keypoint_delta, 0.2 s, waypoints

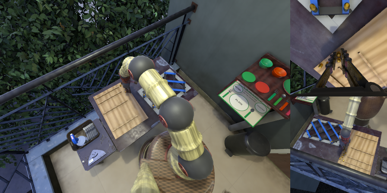R -149 1010 537, 0 100 0, -9 0 -100, 14. Base. Camera 1682, 0 90 43, 100 0 0

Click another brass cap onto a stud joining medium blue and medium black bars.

R519466510499501485502501513 B500500500
